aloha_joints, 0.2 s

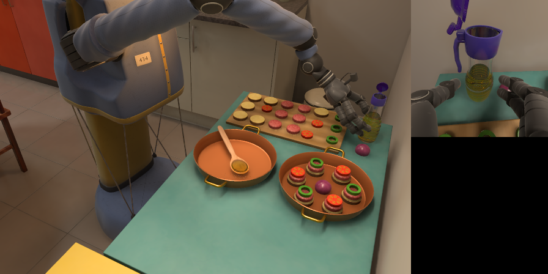R joints 120 -4 -122 94 -56 -27 -87, 928 219 68, 81 8 -58, 9 -100 -1, 79, tips 0 -52 177, 15 50 178, -15 50 178. Torso joints 447. Base. Camera 1136 -894 729, -51 63 -59, 78 62 0
[2.095, -0.067, -2.137, 1.637, -0.971, -0.471, -1.523, 0.52, 0.000, -0.052, 0.177, 0.015, 0.050, 0.178, -0.015, 0.050, 0.178, 0.447, 0.000, 0.000, 0.000]

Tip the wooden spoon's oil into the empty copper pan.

[2.137, -0.033, -2.084, 1.711, -1.033, -0.411, -1.459, 0.52, 0.000, -0.052, 0.176, 0.015, 0.050, 0.178, -0.015, 0.050, 0.178, 0.447, 0.000, 0.000, 0.000]
